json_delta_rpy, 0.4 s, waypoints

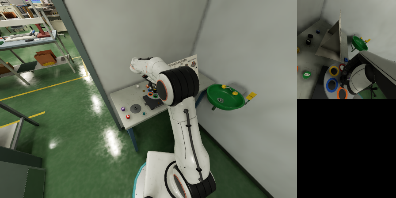R 643 163 133, -1 -2 -100, 25 -97 2, 13, tips 21 44 177, 34 79 178, 9 77 178, -14 60 80, -31 59 72. Base. Head 6 48. Camera 20 166 722, 66 6 -75, 10 -100 0

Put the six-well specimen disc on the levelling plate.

{"arm": {"position": {"x": 0.2, "y": 0.0, "z": -8.8}, "rotation": {"roll": 0.1, "pitch": 0.0, "yaw": 0.0}, "grip": 0.00, "thumb": {"thumb_x": 2.9, "thumb_y": 27.3, "thumb_z": -9.0}, "index": {"index_x": -3.1, "index_y": -14.8, "index_z": -5.9}, "middle": {"middle_x": -1.0, "middle_y": -11.0, "middle_z": -5.0}, "ring": {"ring_x": 0.0, "ring_y": 1.0, "ring_z": -1.0}, "little": {"little_x": 0.7, "little_y": -0.3, "little_z": 0.4}}}
